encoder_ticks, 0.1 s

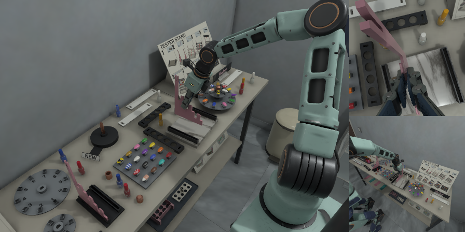R joints 66 41 61 108 -43 37 3, 555 -146 140, 33 7 -94, 19 -98 -1, 4. Torso joints 314. Base. Camera -18 481 796, 54 -53 -65, -70 -71 0
2803,2510,2738,3281,1556,2471,2081,4,314,0,0,2048

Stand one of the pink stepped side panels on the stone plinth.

2836,2556,2730,3215,1563,2510,1992,0,314,0,0,2048
